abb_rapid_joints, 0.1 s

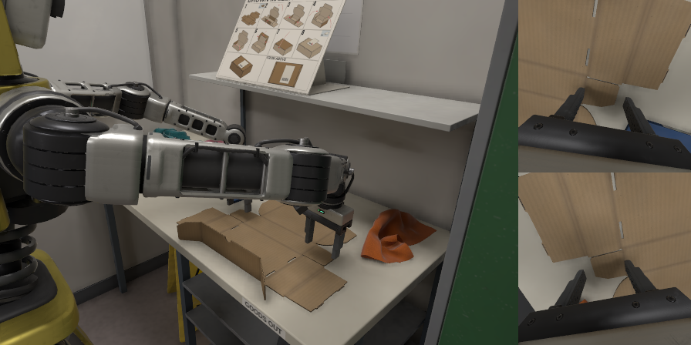R joints 78 26 -100 55 94 -70 26, 565 -202 42, 0 7 -100, -5 100 7, 70. L joints 81 15 -109 55 99 -66 42, 552 105 39, -1 -7 -100, -4 100 -7, 70. Torso joints 448. Base. Camera -51 -666 550, 61 69 -39, 75 -66 0
T_ROB_R: MoveAbsJ [78.2,26.2,-100.0,55.3,93.6,-69.6,26.2], vmax, fine, tool0;
T_ROB_R: g_MoveTo 69.9;
T_ROB_L: MoveAbsJ [81.5,15.0,-108.5,55.5,98.8,-66.0,41.9], vmax, fine, tool0;
T_ROB_L: g_MoveTo 70.0;
Set_torso [447.8];
Set_base [0.0,0.0,0.0];

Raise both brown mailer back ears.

T_ROB_R: MoveAbsJ [77.0,25.1,-99.9,53.3,93.4,-68.9,25.4], vmax, fine, tool0;
T_ROB_L: MoveAbsJ [80.6,14.7,-108.7,54.9,98.1,-65.0,41.9], vmax, fine, tool0;
Set_base [0.1,0.0,0.0];
